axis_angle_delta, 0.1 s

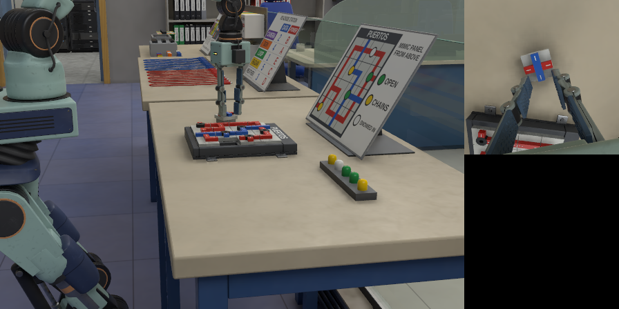R 546 60 899, -1 0 -100, 99 16 -1, 38. Base. Camera -114 -1401 1217, 40 88 -27, 91 -42 0

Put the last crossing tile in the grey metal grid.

position: 0.0 0.0 -0.2; rotation: 0.25 -0.96 -0.14 0.1; gripper: 0.0
